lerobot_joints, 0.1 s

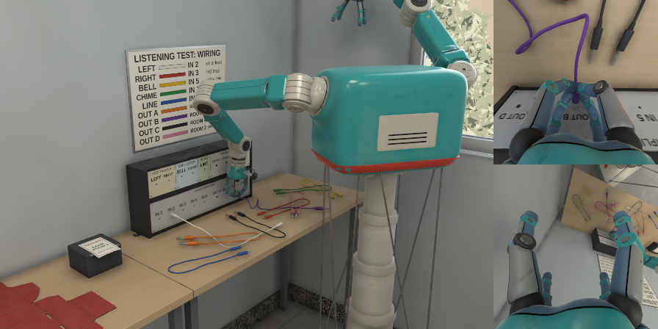R joints 136 27 -87 28 124 -115 -62, 480 -90 1488, 14 10 -98, -17 98 7, 126, tips 0 -73 123, 72 0 123, 0 72 123, -72 0 123. L joints 65 66 -104 97 71 -46 45, 418 390 828, 9 6 -99, -98 18 -8, 7, tips 0 6 120, 8 0 121, 0 -15 123, -14 0 123. Torso joints 549. Base. Camera -1316 776 1485, 93 -23 -29, -24 -97 -1
{"right_j1.pos": 135.6, "right_j2.pos": 27.3, "right_j3.pos": -87.4, "right_j4.pos": 28.4, "right_j5.pos": 123.8, "right_j6.pos": -114.6, "right_j7.pos": -61.8, "right_grip.pos": 100, "right_thumb_x.pos": 0.0, "right_thumb_y.pos": -72.6, "right_thumb_z.pos": 123.2, "right_index_x.pos": 72.4, "right_index_y.pos": 0.0, "right_index_z.pos": 123.3, "right_middle_x.pos": 0.0, "right_middle_y.pos": 72.4, "right_middle_z.pos": 123.3, "right_ring_x.pos": -72.4, "right_ring_y.pos": 0.0, "right_ring_z.pos": 123.3, "left_j1.pos": 65.1, "left_j2.pos": 65.8, "left_j3.pos": -104.5, "left_j4.pos": 97.2, "left_j5.pos": 70.6, "left_j6.pos": -45.6, "left_j7.pos": 45.4, "left_grip.pos": 6, "left_thumb_x.pos": 0.0, "left_thumb_y.pos": 5.6, "left_thumb_z.pos": 120.1, "left_index_x.pos": 7.8, "left_index_y.pos": 0.0, "left_index_z.pos": 120.8, "left_middle_x.pos": 0.0, "left_middle_y.pos": -14.8, "left_middle_z.pos": 122.7, "left_ring_x.pos": -13.6, "left_ring_y.pos": 0.0, "left_ring_z.pos": 122.8, "t1.pos": 549.2, "forward.pos": 0.0, "left.pos": 0.0, "turn_left.pos": 0.0}

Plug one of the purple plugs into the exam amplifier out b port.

{"right_j1.pos": 135.6, "right_j2.pos": 27.0, "right_j3.pos": -87.4, "right_j4.pos": 27.7, "right_j5.pos": 123.7, "right_j6.pos": -114.7, "right_j7.pos": -62.1, "right_grip.pos": 100, "right_thumb_x.pos": 0.0, "right_thumb_y.pos": -72.5, "right_thumb_z.pos": 123.2, "right_index_x.pos": 72.3, "right_index_y.pos": 0.0, "right_index_z.pos": 123.3, "right_middle_x.pos": 0.0, "right_middle_y.pos": 72.3, "right_middle_z.pos": 123.3, "right_ring_x.pos": -72.3, "right_ring_y.pos": 0.0, "right_ring_z.pos": 123.3, "left_j1.pos": 65.2, "left_j2.pos": 65.3, "left_j3.pos": -104.0, "left_j4.pos": 94.4, "left_j5.pos": 72.8, "left_j6.pos": -45.3, "left_j7.pos": 42.2, "left_grip.pos": 0, "left_thumb_x.pos": 0.0, "left_thumb_y.pos": -15.3, "left_thumb_z.pos": 103.1, "left_index_x.pos": -24.2, "left_index_y.pos": 0.0, "left_index_z.pos": 91.8, "left_middle_x.pos": 0.0, "left_middle_y.pos": 21.2, "left_middle_z.pos": 91.7, "left_ring_x.pos": 23.3, "left_ring_y.pos": 0.0, "left_ring_z.pos": 90.7, "t1.pos": 549.3, "forward.pos": -0.2, "left.pos": 0.0, "turn_left.pos": 0.0}
